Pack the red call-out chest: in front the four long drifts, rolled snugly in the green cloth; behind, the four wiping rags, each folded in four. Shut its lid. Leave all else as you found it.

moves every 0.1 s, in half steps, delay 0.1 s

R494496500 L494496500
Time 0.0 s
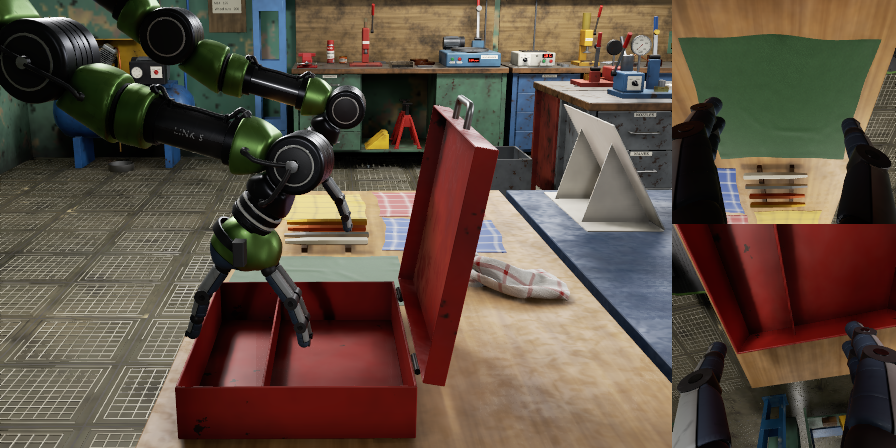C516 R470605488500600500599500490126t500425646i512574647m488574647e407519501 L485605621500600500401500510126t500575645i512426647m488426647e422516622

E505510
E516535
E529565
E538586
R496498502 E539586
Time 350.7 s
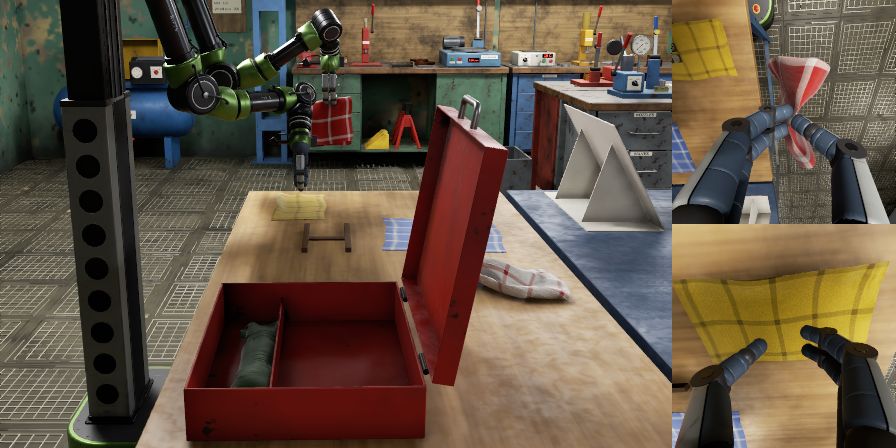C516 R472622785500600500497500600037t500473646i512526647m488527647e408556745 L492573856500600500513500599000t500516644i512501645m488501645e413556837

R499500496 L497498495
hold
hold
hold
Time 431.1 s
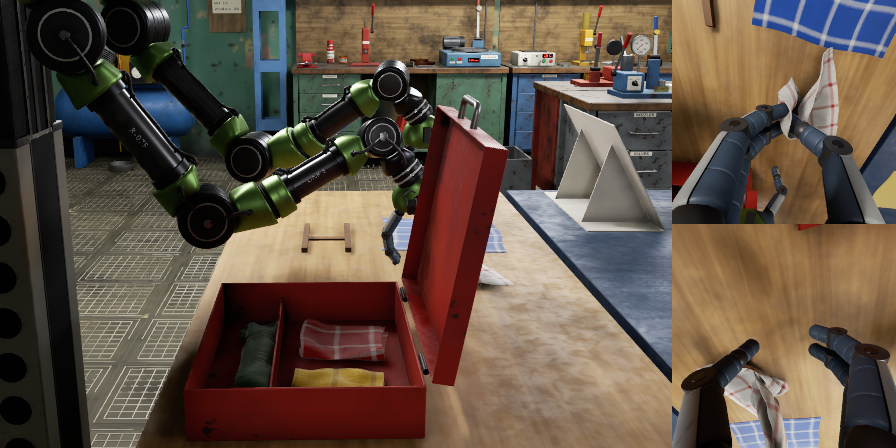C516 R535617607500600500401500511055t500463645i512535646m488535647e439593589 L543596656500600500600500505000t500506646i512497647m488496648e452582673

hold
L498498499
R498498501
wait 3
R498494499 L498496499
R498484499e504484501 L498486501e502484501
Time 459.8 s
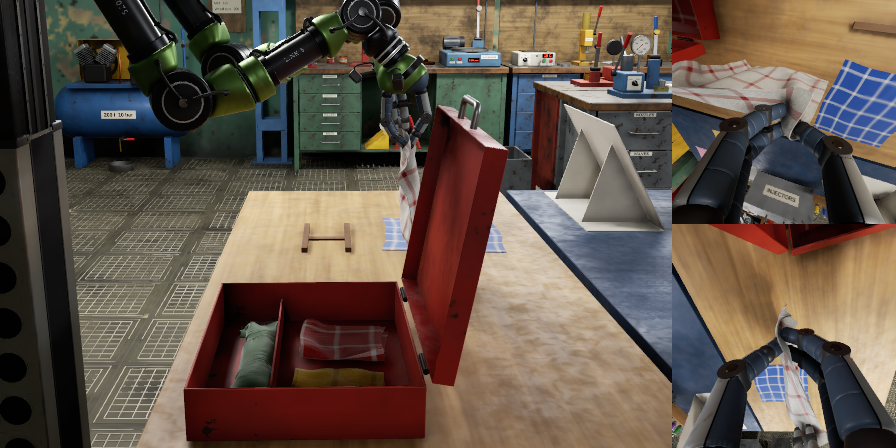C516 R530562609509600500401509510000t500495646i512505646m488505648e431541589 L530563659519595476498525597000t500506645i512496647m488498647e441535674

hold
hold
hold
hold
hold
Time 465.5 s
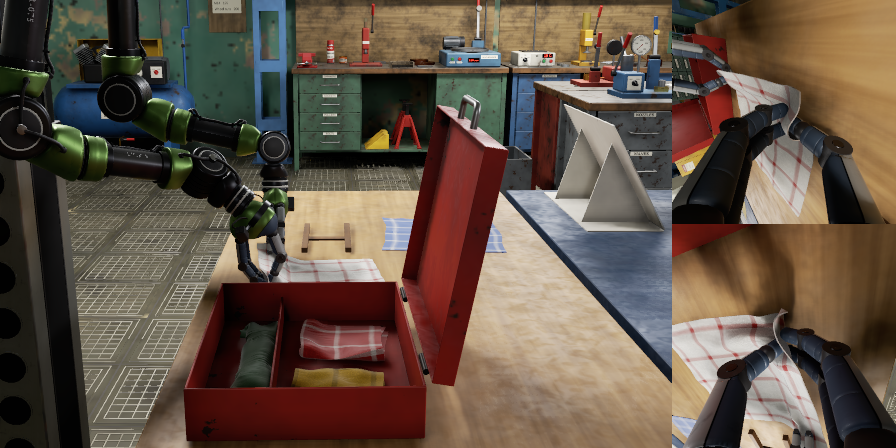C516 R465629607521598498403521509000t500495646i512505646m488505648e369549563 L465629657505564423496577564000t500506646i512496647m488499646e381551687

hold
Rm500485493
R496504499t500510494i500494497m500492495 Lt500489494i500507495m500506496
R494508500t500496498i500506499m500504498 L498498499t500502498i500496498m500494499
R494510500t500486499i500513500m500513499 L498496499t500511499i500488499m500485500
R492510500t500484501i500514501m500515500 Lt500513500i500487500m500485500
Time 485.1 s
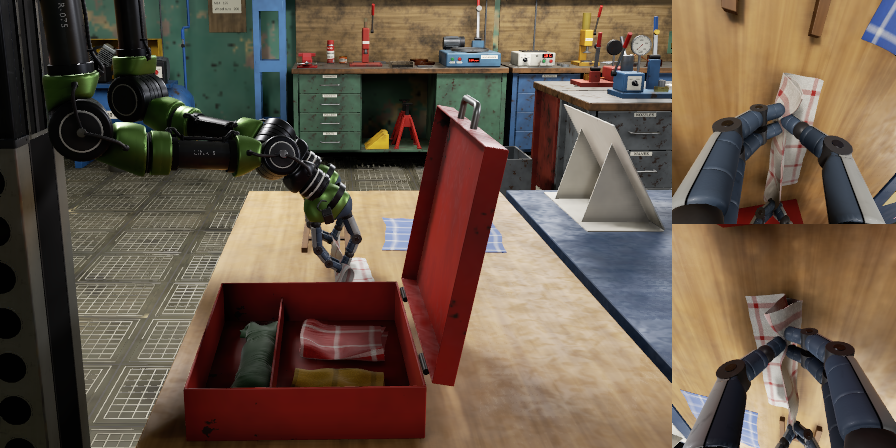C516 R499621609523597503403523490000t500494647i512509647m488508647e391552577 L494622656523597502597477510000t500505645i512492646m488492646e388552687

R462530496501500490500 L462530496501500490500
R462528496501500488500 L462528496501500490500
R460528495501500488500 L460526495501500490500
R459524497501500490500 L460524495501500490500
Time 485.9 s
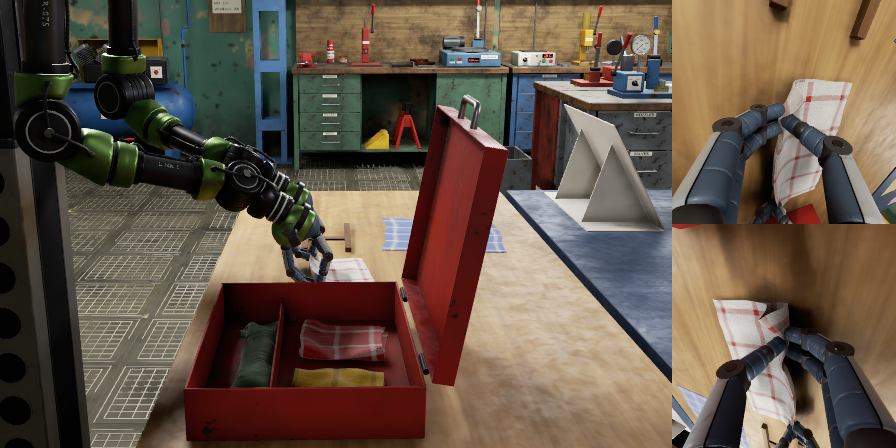C516 R487630608534594504407534490000t500494647i512509647m488508647e379551572 L482630655534594503593466510000t500505645i512492646m488492646e379551693

R469512498500500494500 L469512498502500494500
R480506499 L480508499501500496500
L490504499
hold
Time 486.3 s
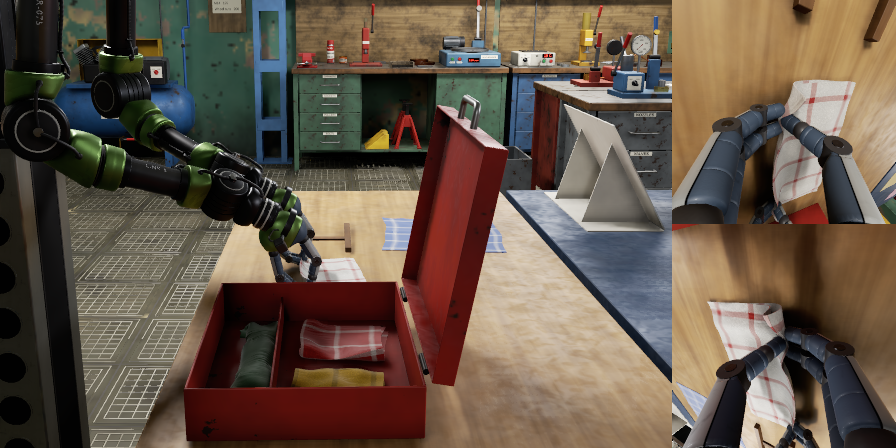C516 R483632607537593504408537490000t500494647i512509647m488508647e375551570 L478632654537593504592463510000t500505645i512492646m488492646e377551695

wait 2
Rt500517491i500487494m500487494 Lt500486493i500509496m500510495
Rt500505496i500496497m500497497 Lt500498497i500501498m500502498
Rt500491499i500507499m500507499 Lt500510500i500492500m500492500
Rt500487499i500510499m500511499 Lt500515501i500489501m500489501
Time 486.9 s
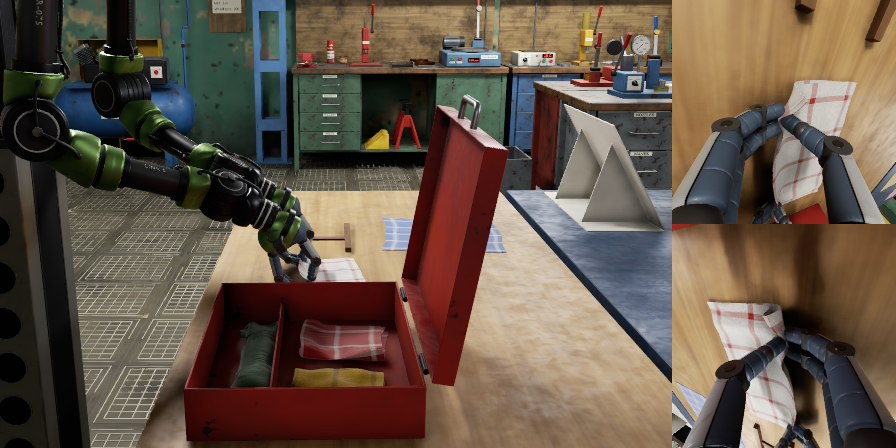C516 R483632607537593504408537490000t500493646i512509647m488508647e375550570 L478633654537593504592463510000t500506644i512492645m488492646e377551695

Rt500485500i500511500m500512500 Lt500516501i500489501m500489501
Rt500492500i500507500m500507500 Lt500508501i500494501
hold
Lm500499500
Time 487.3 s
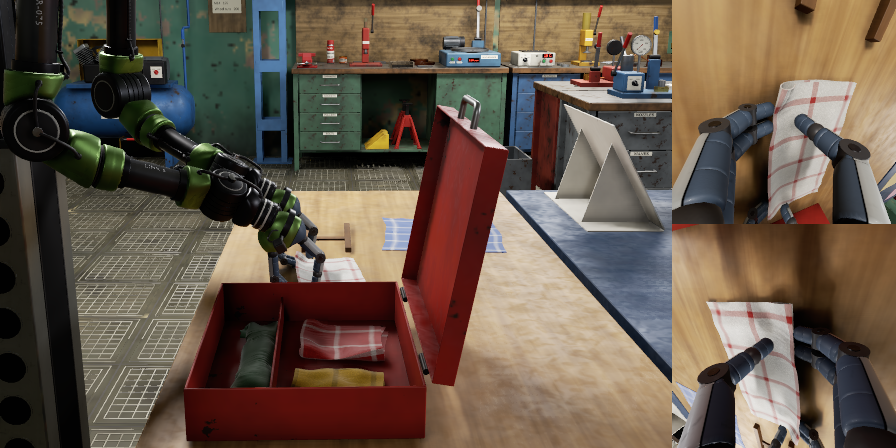C516 R483632607537593504408537490023t500479645i512519646m488519646e375550570 L478633654537593504592463510023t500521646i512481647m488481647e377551695

Ri500500501
R498498499 L498498501
R498496499
Ri500499500 L498496499
L496496499
R494498500 L494496498
R488498499 L488498499
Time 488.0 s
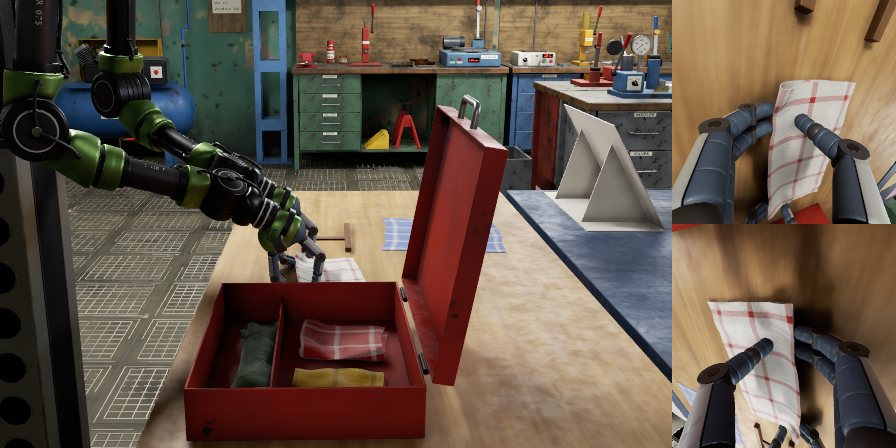C516 R483632607537593504408537490023t500479645i512519647m488519646e375550570 L478632654537593504592463510023t500520646i512481647m488481647e377551695

R480496499 L482498499
R476494498 L474496497499500502500
R470492496501500504500 L470492496498500506500
R474492497500500506500 L474492497
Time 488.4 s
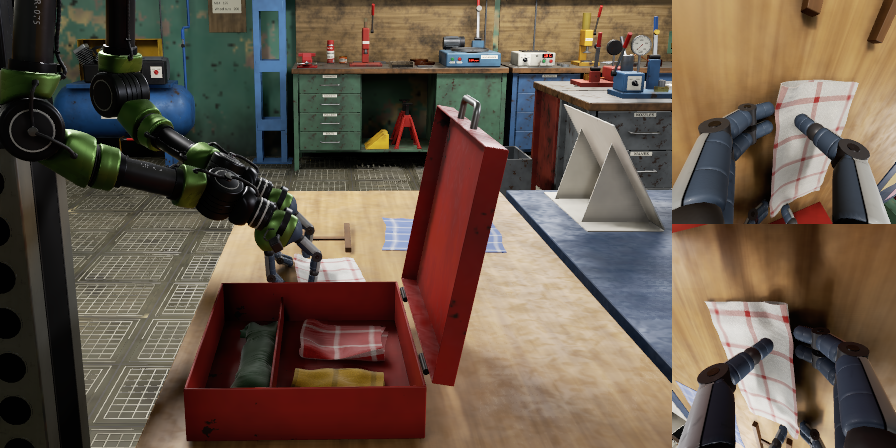C516 R481632607537593504408537490023t500479645i512519647m488519646e373550569 L476632654537593504592463510023t500520646i512481647m488481647e376550697

L482494499
R492498500499500504500
L498498499499500502500
hold
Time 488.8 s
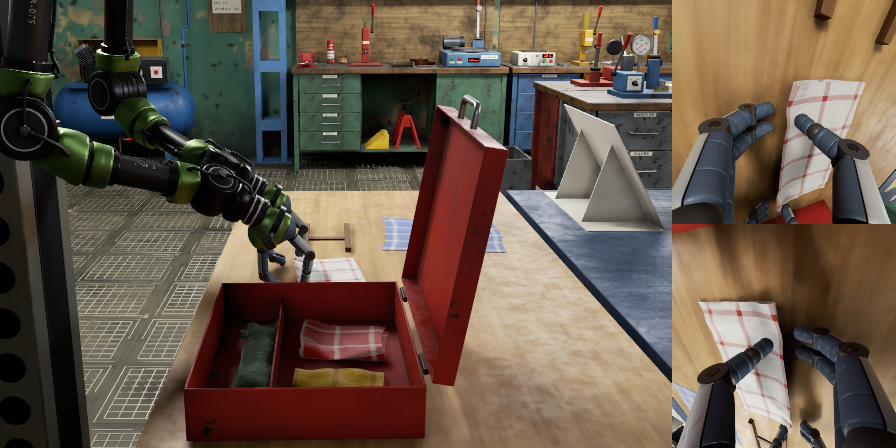C516 R477631606534594504407535490023t500479645i512519647m488519646e371550568 L472631654535594503593465510023t500520646i512481647m488481647e374550698

hold
hold
R498494499499500504500 L498494499501500504500
R498488501499500510500 L501488498499500510500
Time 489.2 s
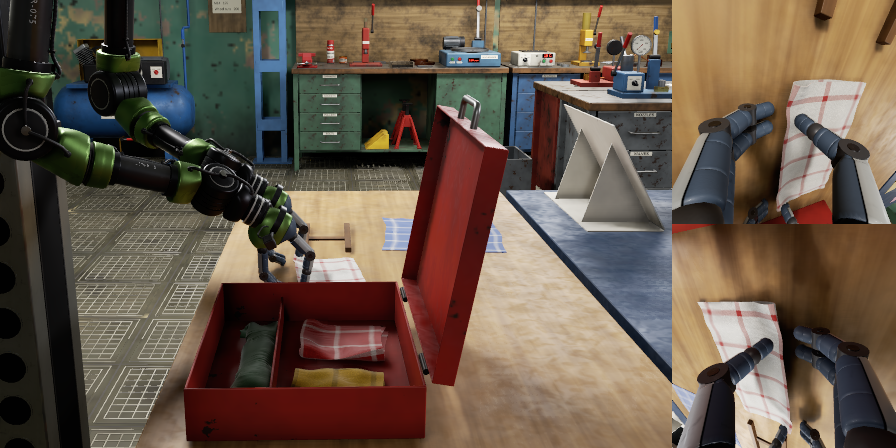C516 R477631606534594504407534490023t500479645i512519647m488519646e371550568 L472631654534594503593466510023t500520646i512481647m488481647e374550698

R499482504497500520500 L502482494499500518500
R500480508497500526500 L502480492497500526500
R502482515497500532500 L503482488496500530500
R503488519497500532500 L504488485495500532500
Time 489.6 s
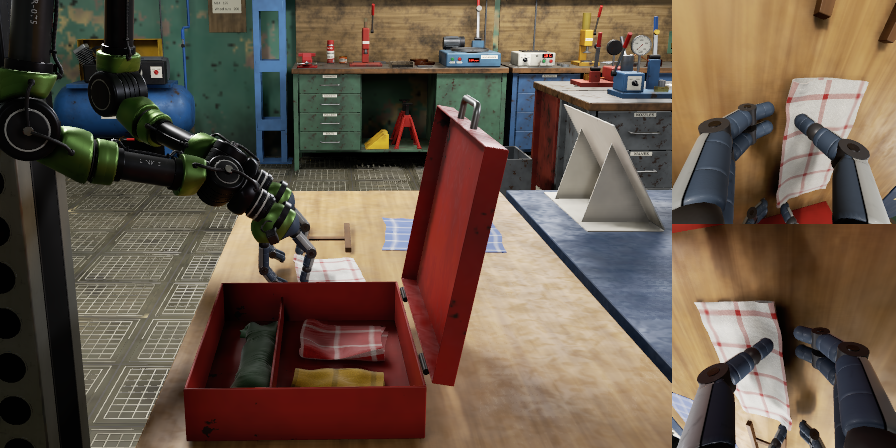C516 R477629607526596502404526490023t500479645i512519647m488519646e373550569 L472629653526596503596474511023t500520646i512481647m488481647e375550697

R504494524497498532500 L510494480495502532500
R507500527497498532500 L513498476497502532500
R509504529497498532500 L515502475497502532500
R509506527495500532500 L515506475497500532500
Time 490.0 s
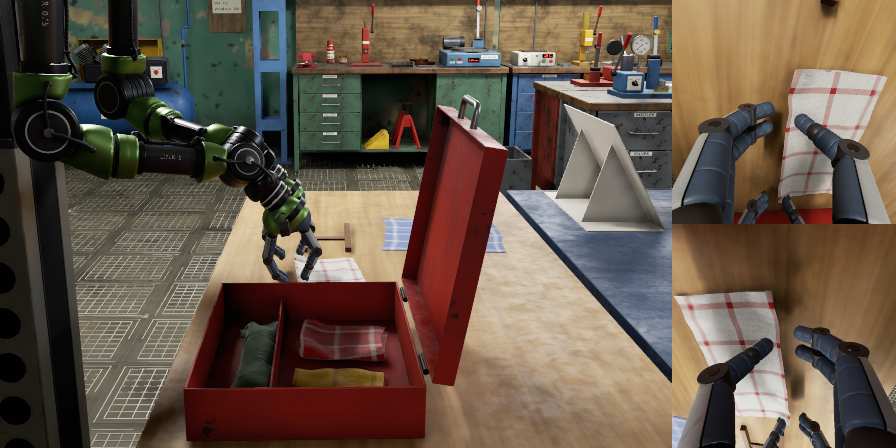C516 R478628610508600501401509489023t500479645i512519647m488519646e380551572 L473628650509600501599491511023t500520646i512481647m488481647e380551692

R507510521496500528500 L514510481496500528500
R503512511498500524500 L507514489498500524500
R499518504499500518500 L499518496497500520500
R496520501498500516500 L494522498498500516500
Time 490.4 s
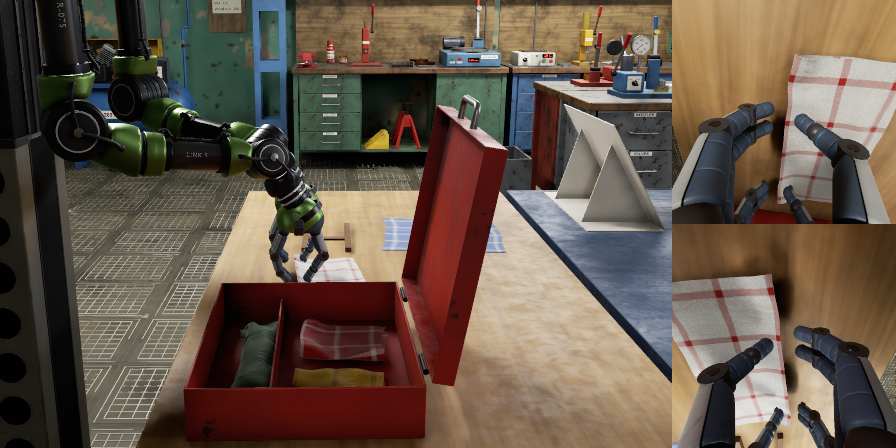C516 R479629614492600499401492489023t500479645i512519647m488519646e390552577 L476630647492600499599508510023t500520646i512481647m488481647e389552687

R494522500499500512500 L494522500499500512500
R494518500497500510500 L494520500500500508500
R494512498
R496506499 L496506499499500502500
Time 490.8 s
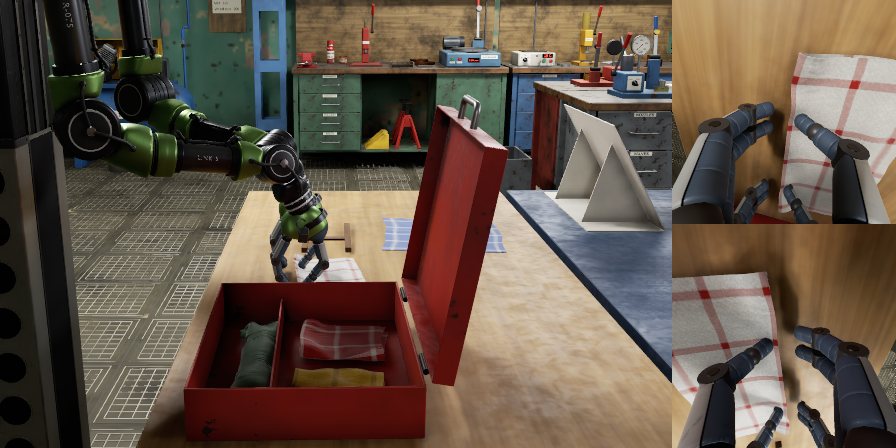C516 R478633614484599498402484489023t500479645i512519647m488519646e394552579 L475633647484599498598516510023t500520646i512481647m488481647e393552685

R498502499
hold
hold
hold
R497482495501500496500t500495500i500505499m500504500 L495484503501500498500t500505500i500496500m500496500
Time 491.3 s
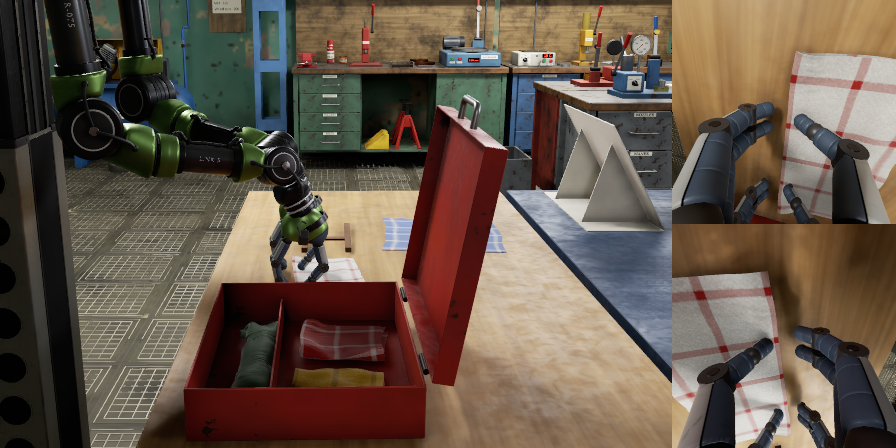C516 R478634614483599498402483489023t500479645i512519647m488519646e394552579 L475634647483599498598517510022t500520645i512481647m488481647e393552685

R498462493502500492500t500493500i500507499m500507500 L493464504502500494500t500510500i500493500m500493500
R498440491501502488500i500507500 L495442511501500488500t500510500i500493500
R502428494502502486500 L499428518502502486500t500504500
R513428497502504486500 L518428532502504486500
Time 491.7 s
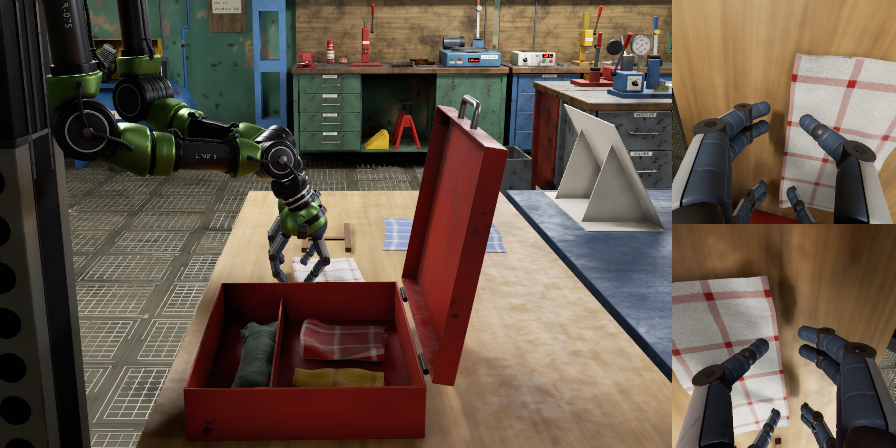C516 R478629613486599499402486489034t500474645i512525646m488525646e391552578 L474630647486599499598514510035t500528646i512476647m488475647e390552686

R528432504501506488500 L537432545501506488500
R549442509501508490500 L561442556501508490500t500499500
R567448512500508492500 L578448563501508490500
R578454511500508492500 L592454558501508490500
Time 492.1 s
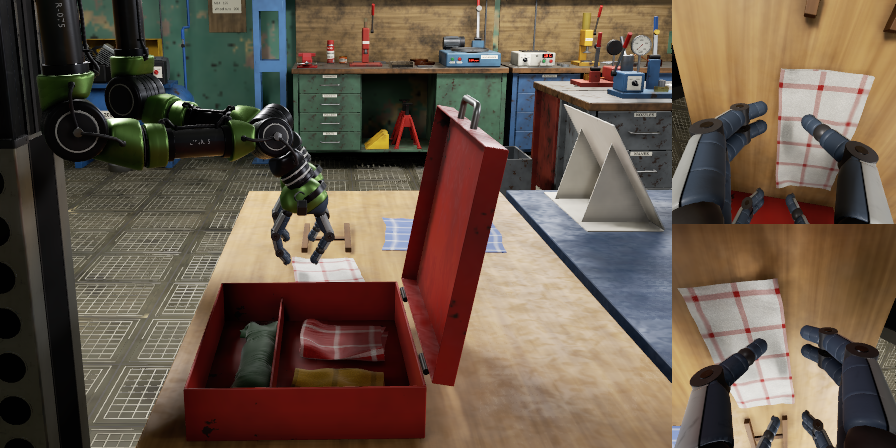C516 R482618613493600500401493492037t500473645i512526647m488526646e390552577 L479619653493600499599507508037t500528646i512474647m488474647e387552688

R585458509500508492500 L598458552501508490500
R584462502500508492500 L596462535500508492500
R585464498500508492500 L592466519502506492500
R587468493 L590468504502506494500
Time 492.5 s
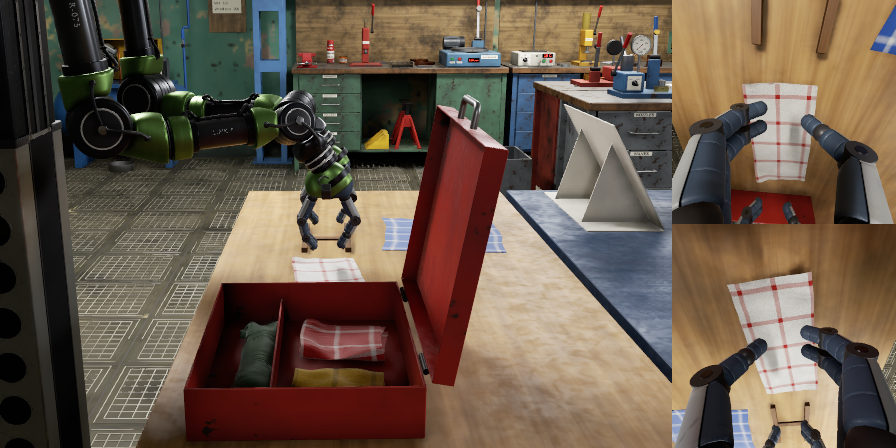C516 R495611615498600500400498497037t500473645i512526647m488526646e399551581 L495612662498600499600502503037t500528646i512473647m488474647e395552685

R590470489501506496500 L589472493
R595474485 L592474490501504498500
R598478483501504498500 L592476488500504500500
R587482484 L582482487500504500500
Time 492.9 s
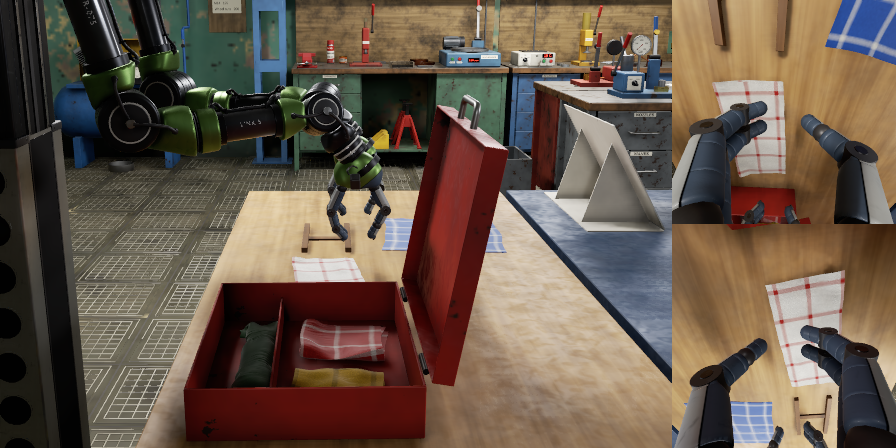C516 R510607613500600500400500500037t500473645i512526647m488526646e411549584 L510607662500600500600500500037t500528646i512473647m488474647e408550682

R570486488498504499500 L565486489
R542492491 L539490494
R520494495
hold
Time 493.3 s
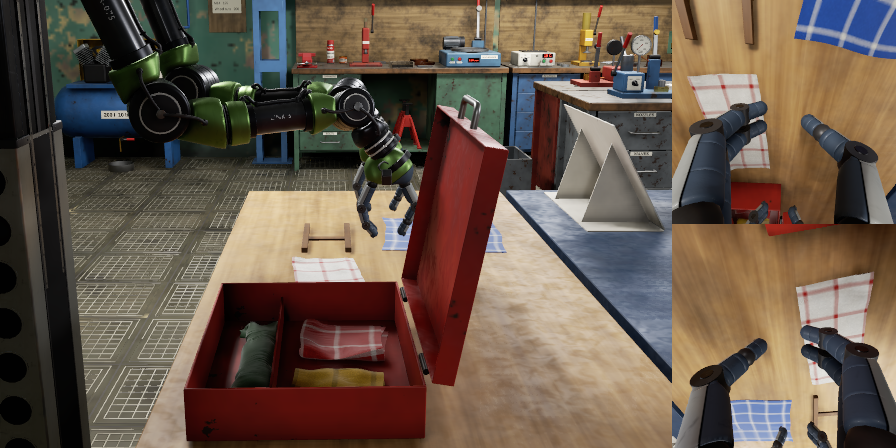C516 R523605611500600500400500502037t500473645i512526647m488526646e422545587 L522605660500600500600500498037t500528646i512473647m488474647e419546680

L498498499
hold
hold
B500502500
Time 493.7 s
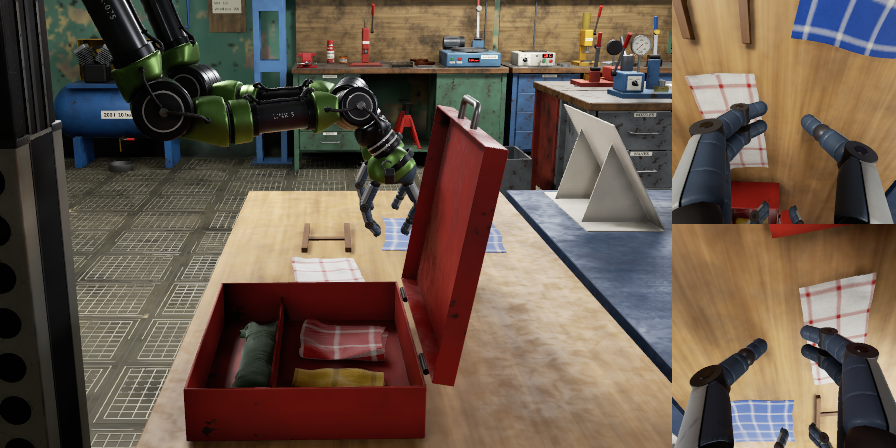C516 R524604611500600500400500502037t500473645i512526647m488526646e423545587 L522605660500600500600500498037t500528646i512473647m488474647e420546680

B500509500
B500519500
B500530500
B500539500
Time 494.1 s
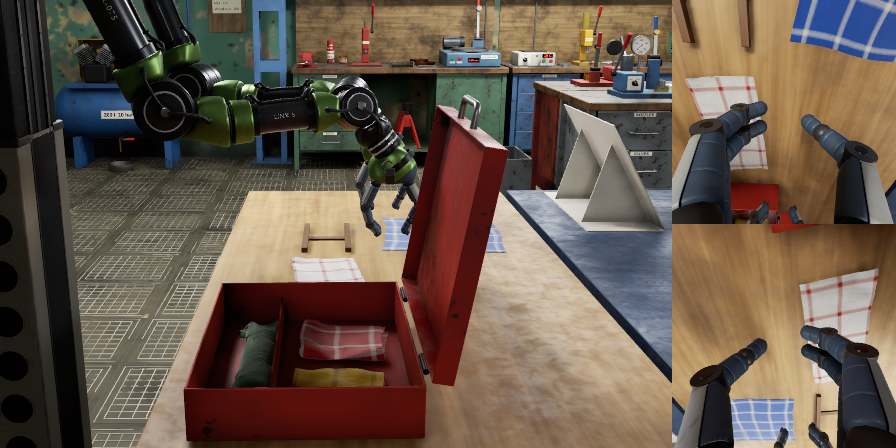C516 R524605613500600500400500502037t500473645i512526647m488526646e423545590 L523605662500600501600500498037t500528646i512473647m488474647e420546683

B500548500
B500555500
B500560500
B500563500
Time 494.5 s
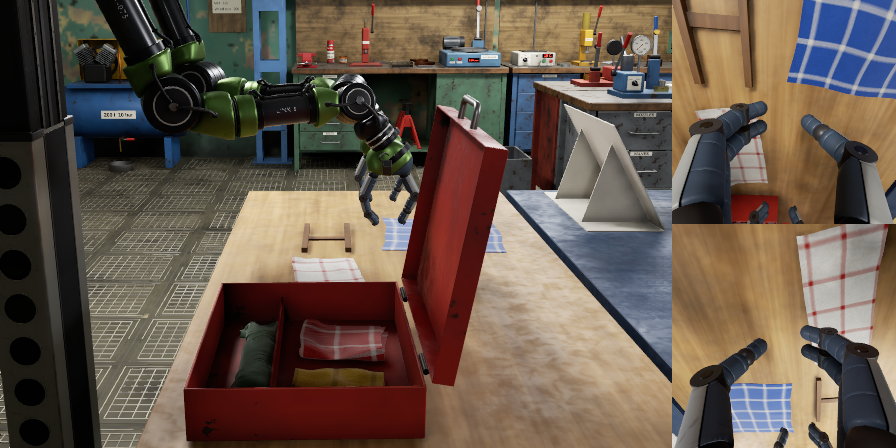C516 R524604633500600500400500502037t500473645i512526647m488526646e423545609 L522605683500600500600500499037t500528646i512473647m488474647e420546702

B500565501
B500566501
B500565500
B500563500
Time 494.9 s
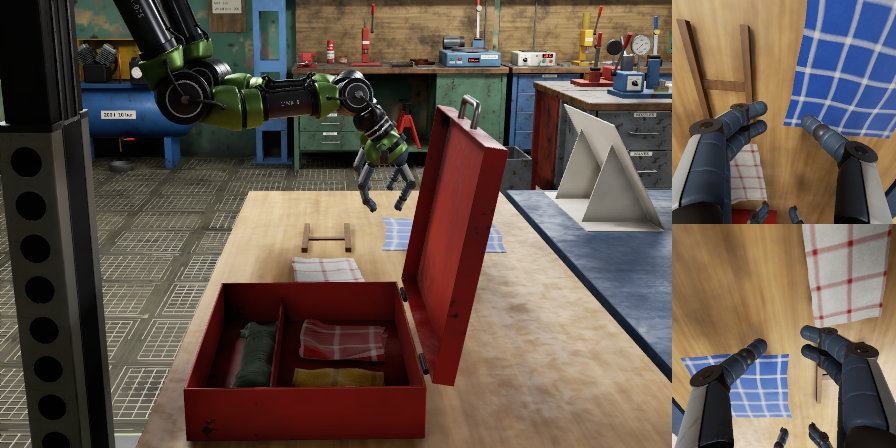C516 R524604660500600500400500502037t500473645i512526647m488526646e423545636 L522605710500600500600500499037t500528646i512473647m488474647e420546729

B500558500
B500552501
B500545500
B500536500
